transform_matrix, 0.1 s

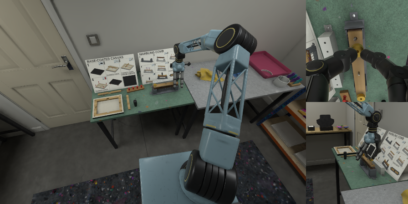R 851 -129 153, -1 -1 -100, -100 6 1, 4, tips 0 -11 175, 30 106 172, 0 16 178, -30 101 174. Camera 15 192 954, 60 -8 -80, -14 -99 0
matrix: -0.060 -0.998 -0.009 0.851 -0.998 0.060 -0.006 -0.129 0.007 0.008 -1.000 0.153; gripper: 0.004; thumb: 0.000 -0.011 0.175; index: 0.030 0.106 0.172; middle: 0.000 0.016 0.178; ring: -0.030 0.101 0.174

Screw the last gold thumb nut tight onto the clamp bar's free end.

matrix: -0.033 -0.999 -0.003 0.853 -0.999 0.033 -0.004 -0.126 0.005 0.003 -1.000 0.152; gripper: 0.000; thumb: 0.000 -0.007 0.173; index: 0.030 0.107 0.171; middle: 0.000 0.007 0.174
